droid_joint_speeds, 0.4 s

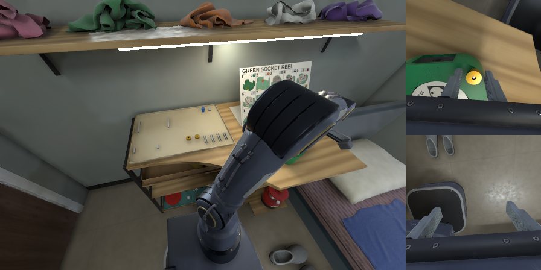R joints -12 -5 -24 109 -23 72 -5, 329 -349 842, 0 0 -100, 0 -100 0, 110. L joints 128 -24 104 95 5 72 -96, 418 319 854, 0 0 -100, -96 -29 0, 38. Torso joints 296. Base. Head 78 47. Camera -13 78 1309, 14 67 -73, 98 -20 0

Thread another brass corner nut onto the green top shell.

[0.00, 0.00, 0.00, 0.00, 0.00, 0.00, 0.00, 0.00, -0.34, 0.16, -0.36, 0.03, -0.14, 0.13, 0.31, 0.66, 0.000, 0.000, 0.000, 0.000, 0.00, 0.00]
